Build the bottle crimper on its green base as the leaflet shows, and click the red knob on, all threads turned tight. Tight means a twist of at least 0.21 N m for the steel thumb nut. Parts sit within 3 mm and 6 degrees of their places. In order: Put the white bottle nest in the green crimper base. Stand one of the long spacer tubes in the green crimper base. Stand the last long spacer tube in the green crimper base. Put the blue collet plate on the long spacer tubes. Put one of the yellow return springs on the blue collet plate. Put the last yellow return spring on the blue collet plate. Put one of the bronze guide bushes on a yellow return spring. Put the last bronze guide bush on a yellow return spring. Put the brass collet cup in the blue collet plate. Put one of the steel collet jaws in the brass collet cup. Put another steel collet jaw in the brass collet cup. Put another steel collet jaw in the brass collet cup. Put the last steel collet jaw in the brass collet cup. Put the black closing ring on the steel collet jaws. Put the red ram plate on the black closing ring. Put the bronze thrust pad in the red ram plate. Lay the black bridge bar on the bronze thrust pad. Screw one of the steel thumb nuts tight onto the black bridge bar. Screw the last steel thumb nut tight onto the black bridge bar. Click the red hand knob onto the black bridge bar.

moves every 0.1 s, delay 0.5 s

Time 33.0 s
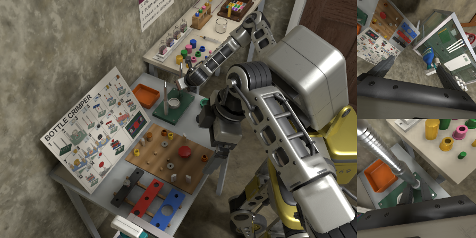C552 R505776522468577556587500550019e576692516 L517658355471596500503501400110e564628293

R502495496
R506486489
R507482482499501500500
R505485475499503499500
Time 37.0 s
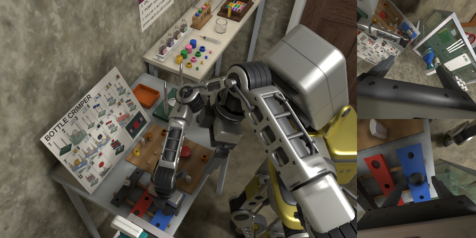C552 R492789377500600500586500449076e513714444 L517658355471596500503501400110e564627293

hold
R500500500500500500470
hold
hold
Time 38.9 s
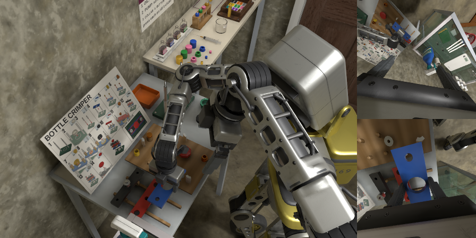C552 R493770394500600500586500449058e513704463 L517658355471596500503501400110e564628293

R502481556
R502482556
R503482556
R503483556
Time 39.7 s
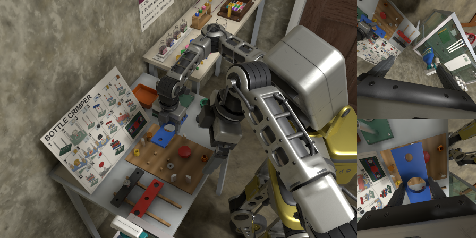C552 R495750438500600500586500449058e537692500 L517658355471596500503501400110e564628293

R502488557
R502489556
R502493551
R502498544
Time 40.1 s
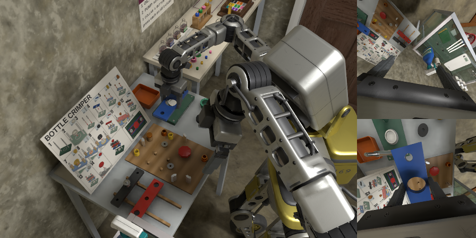C552 R496742467500600500587500450058e553690510 L517658355471596500503501400110e564628293

R501505531
R500508518
R500506508
hold
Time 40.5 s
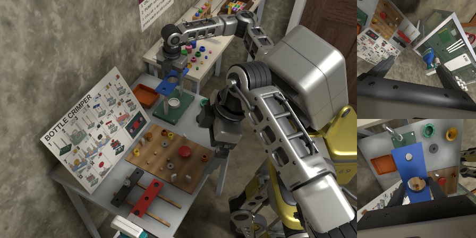C552 R497737492500600499587500450058e565689514 L517658355471596500503501400110e564628293

hold
hold
hold
hold
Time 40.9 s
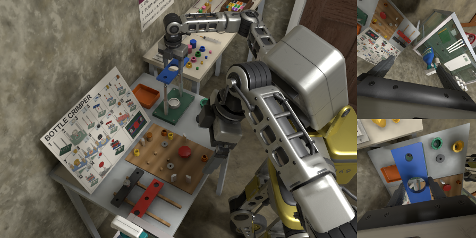C552 R497738506500600499587500450058e569689515 L517658355471596500503501400110e564628293

R500499499
hold
R500499499
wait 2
R500502500
R500506500
R500510500
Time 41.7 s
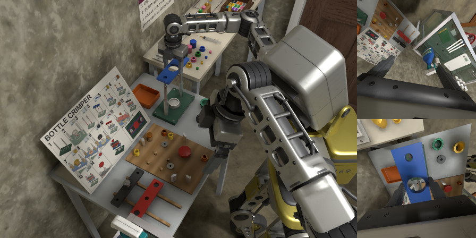C552 R497739507500600500587500450058e569689515 L517658355471596500503501400110e564628293

R500513500
R500518500
R500523500
R500525500
R500526500
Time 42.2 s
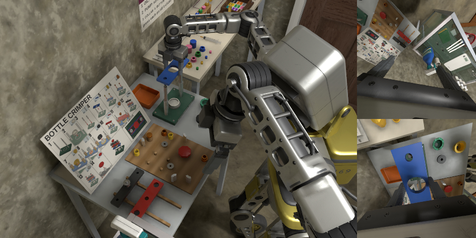C552 R497741507500600500587500450058e569689515 L517658355471596500503501400110e564628293

R500525500
R500525500e496501500
R500525500e495500500
R500524500
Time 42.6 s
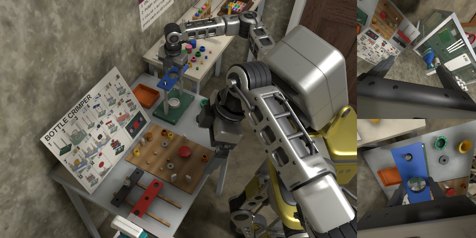C552 R497750507500600500587500450058e569690515 L517658355471596500503501400110e564628293

R500520500
R501515500
R501508500
hold
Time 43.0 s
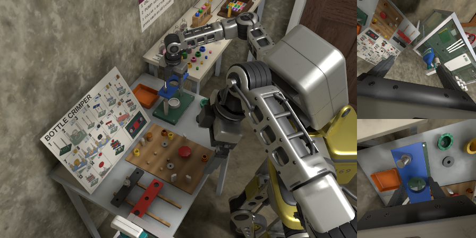C552 R497762507500600500587500450058e568691515 L517658355471596500503501400110e564627293

hold
hold
hold
R500500500500500500515
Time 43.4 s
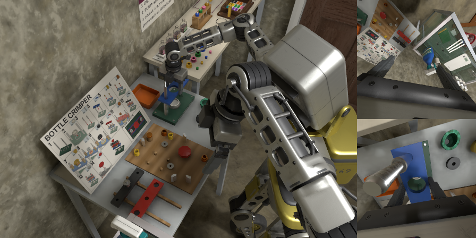C552 R498771507500600500587500450058e566692514 L517658355471596500503501400110e564628293

hold
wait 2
R500493500
R500481499501499500500
R498472495502496499500
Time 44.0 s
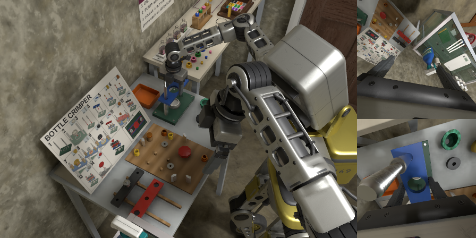C552 R497771507500600500587500450073e566693514 L517658355471596500503501400110e564628293

R495471489504493498500
R489477478506490497500
R484489466508487496500
R483501458510483496500
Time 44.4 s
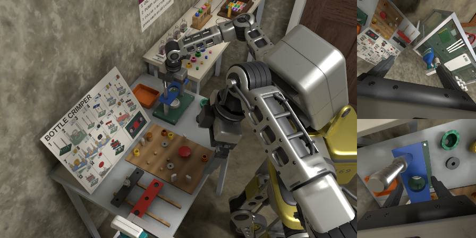C552 R497768507500600500587500450073e566692514 L517658355471596500503501400110e564628293

R485510455512481497500e460502484
R490518454513480497500e461505481
R497523455513479498500e465509480
R504528456512479499500
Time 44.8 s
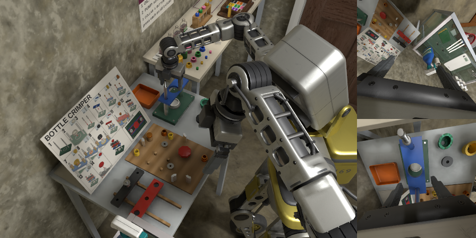C552 R494757499503600507592500461073e563691514 L517658355471596500503501400110e564628293

R508529459511480501500
R511527463510483501500
R512525468508487501500
R510521475505491501500
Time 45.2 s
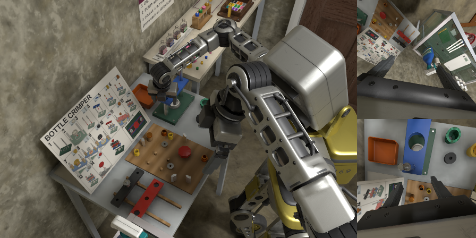C552 R489763479503596527599500490073e547693507 L517658355471596500503501400110e564628293

R508515482503494501500
R505509489502497501500
hold
R501501499
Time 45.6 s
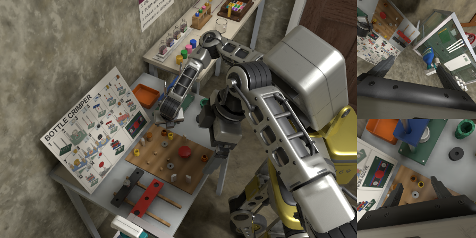C552 R492775462492590542598500518073e534699497 L517658355471596500503501400110e564628293

hold
R500500500
hold
hold
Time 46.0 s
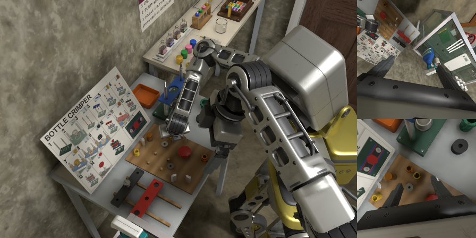C552 R495781455487588546597501526073e529704491 L517658355471596500503501400110e564628293

R499500501
hold
R500500501
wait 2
R499508504500499500464
R498516509
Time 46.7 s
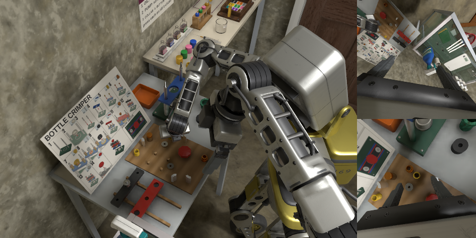C552 R495781455488588545597500526073e529705491 L517658355471596500503501400110e564628293

R498521512500500499500
R498522512
R498519509
R498513507
R499507503
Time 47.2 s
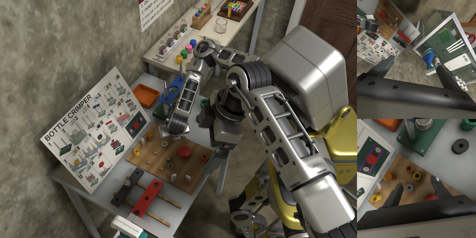C552 R495782456487588545597501526058e530705492 L517658355471596500503501400110e564628293

R500502501
R500500500
hold
R500500500500500500473
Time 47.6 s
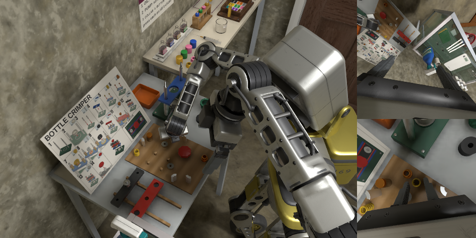C552 R494790461488588545597499526037e531708492 L517658355471596500503501400110e564628293

hold
hold
hold
hold
hold
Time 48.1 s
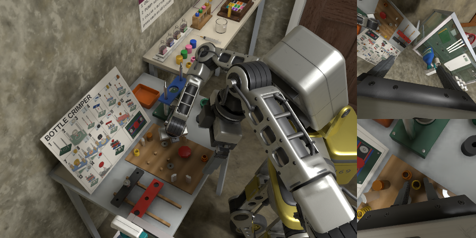C552 R494793462488588545597500526037e531709492 L517658355471596500503501400110e564628293

hold
hold
R500500499
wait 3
R500486500
R500471501500498501500e503482509
R499457504500497501500
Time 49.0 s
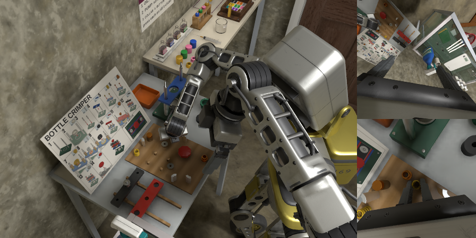C552 R494793462488588545597500526021e531709492 L517658355471596500503501400110e564628293

R499449507500495500500
R498446512500494499500
R497447517501493499500
R496449522501493500500
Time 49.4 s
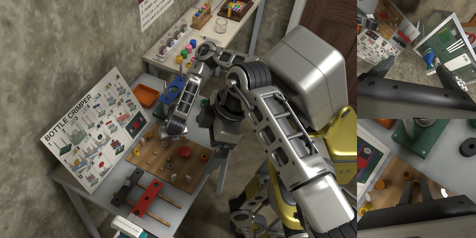C552 R494789462487588545596500527021e531708492 L517658355471596500503501400110e564628293

R496451527500493500500
R495454532500493500500
R494458535501493500500
R495467535501495500500
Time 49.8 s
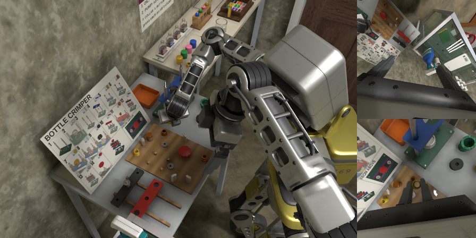C552 R493766466484588544594500535021e536697500 L517658355471596500503501400110e564628293

R495476533500496500500
R496487528500497500500
R497494521
R498498511
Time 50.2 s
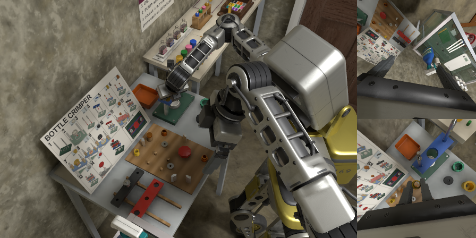C552 R492747476479588542590500544021e549689508 L517658355471596500503501400110e564628293

hold
hold
hold
R500503500
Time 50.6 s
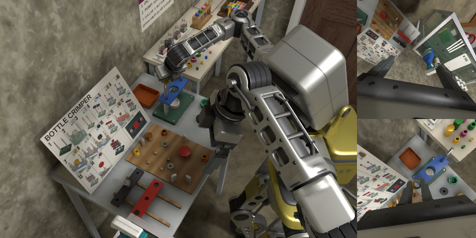C552 R489736492477588540587500550021e559687513 L517658355471596500503501400110e564628293

R500507501
R500511501
R500515500
R500522500
R500528500
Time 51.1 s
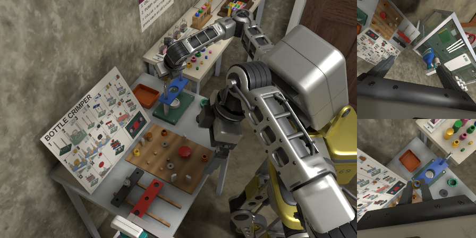C552 R489736493476588541587500550021e561687513 L517658355471596500503501400110e564628293

R500530500500499500500
R500530499e494502499
R500530499
R500528499
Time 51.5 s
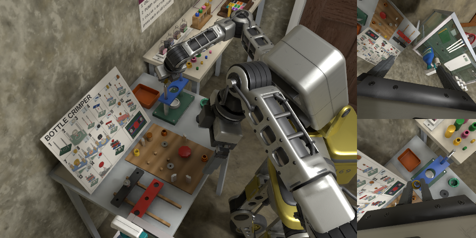C552 R489740493477588541587500550021e561688513 L517658355471596500503501400110e564628293

R500524500
R500518500
R500509500
hold
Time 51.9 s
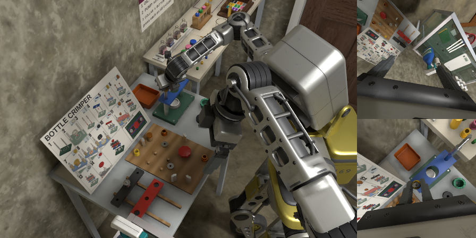C552 R489752493476588541586500550021e559690512 L517658355471596500503501400110e564628293

hold
R501501500500500500516
hold
R500500500
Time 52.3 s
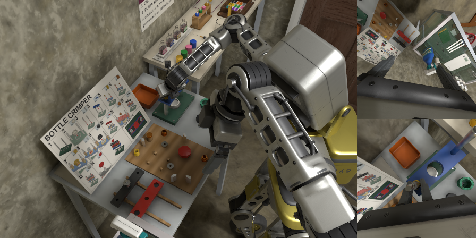C552 R489764493476588541586500550021e557692512 L517658355471596500503501400110e564628293

hold
R500498499
R502491496
R503485492
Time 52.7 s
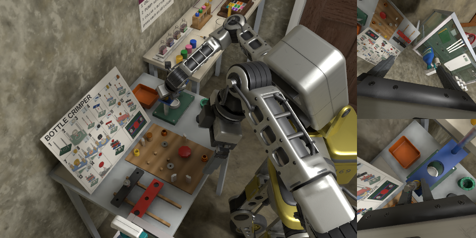C552 R489765493476588541586500550037e557692512 L517658355471596500503501400110e564628293

R500488486
R494496479
R487506468
R481513459
R478516454e454506472
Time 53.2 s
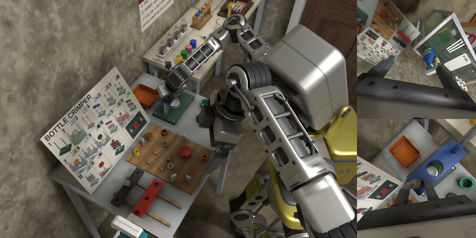C552 R489763493476588541586500550037e557692512 L517658355471596500503501400110e564628293

R477517453
R476518453
R476520454
R476520455
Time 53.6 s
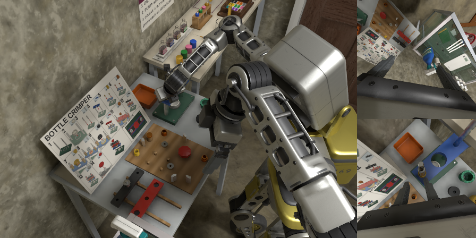C552 R488760485476588541586500550037e550692509 L517658355471596500503501400110e564628293

R477519456
R479517460
R482515466
R487512475
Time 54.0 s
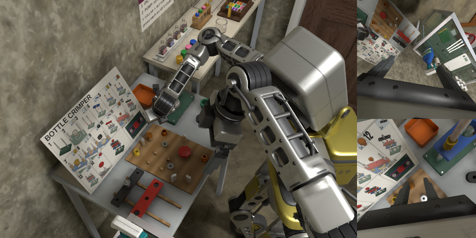C552 R477769463476588541586500550037e530696495 L517658355471596500503501400110e564628294

R491508483
R495504491
hold
hold
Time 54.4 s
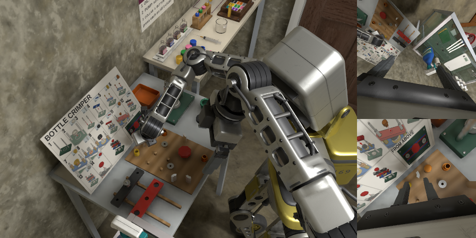C552 R467777443477588541587500550037e518703476 L517658355471596500503501400110e564628294

hold
hold
R498508504
R495516508
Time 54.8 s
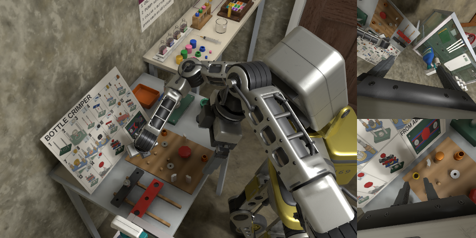C552 R462781435476588541587500550037e515706467 L517658355471596500503501400110e564628294

R494521510
R494522510
R495518508e501506496
R497513506
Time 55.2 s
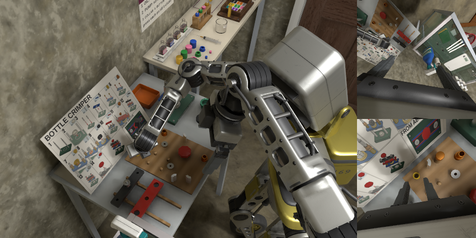C552 R462781435476588541586500550037e515706467 L517658355471596500503501400110e564628294

R498507503
R500503501
hold
hold
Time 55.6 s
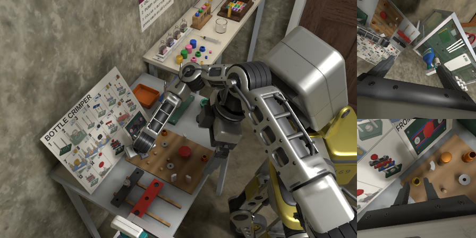C552 R460791440476588541586500550037e516711467 L517658355471596500503501400110e564628293

R500500500500500500473
hold
hold
hold
hold
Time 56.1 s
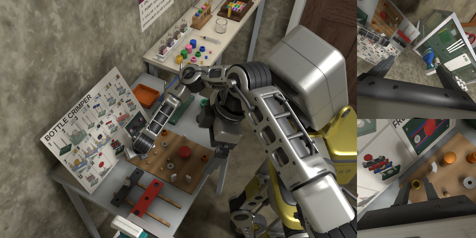C552 R459793441476588541586500550037e516712466 L517658355471596500503501400110e564628293

hold
R500486501500501500500
R501471503
R503458510500502500500
R506452518500503499500
R508452526500503499500
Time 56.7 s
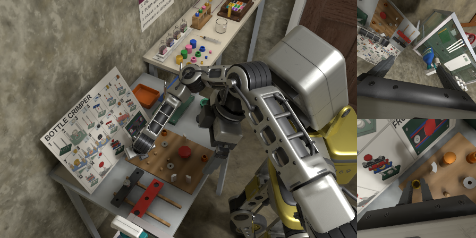C552 R459793441476588541586500550021e516712466 L517658355471596500503501400110e564628293

R510456533500503500500e514472533
R512460539500504500500e518476533
R513464542500505499500e523480534
R513468545500505499500
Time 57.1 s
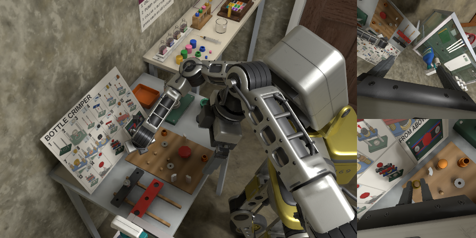C552 R460782443476588541587500549021e516706471 L517658355471596500503501400110e564628293

R514471547500504500500
R516472548500504500500
R518475548501505500500
R521478548501505500500
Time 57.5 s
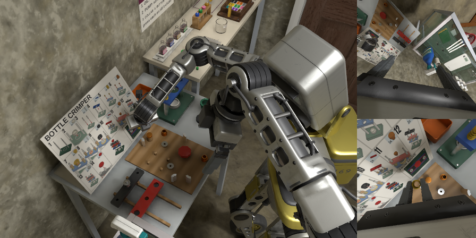C552 R464762457479588542589501545021e522695485 L517658355471596500503501400110e564627293

R524480547500504500500
R528483547500504499500e540495521
R531485545500504500500
R535489542501504500500
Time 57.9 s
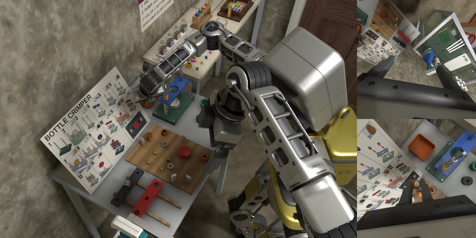C552 R469750474481589542592501539021e535689499 L517658355471596500503501400110e564628294

R538492540501504500500
R536496534
R533499526500502499500
R526500519
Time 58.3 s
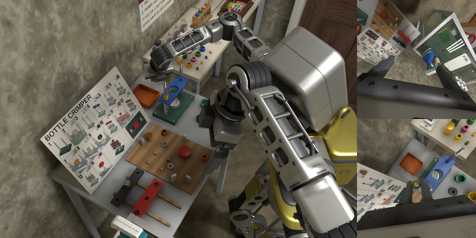C552 R481739498485589544595500532021e552687510 L517658355471596500503501400110e564628293

R518501513500501500500
R509501506
hold
hold
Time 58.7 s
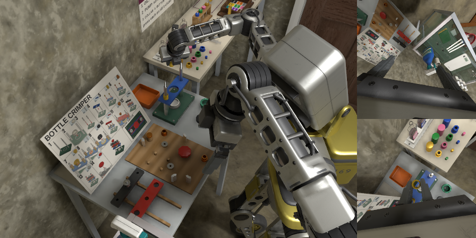C552 R495736514487588545596500528021e572688516 L517658355471596500503501400110e564628293

R499503500
R499507500
R500511500
R500515500
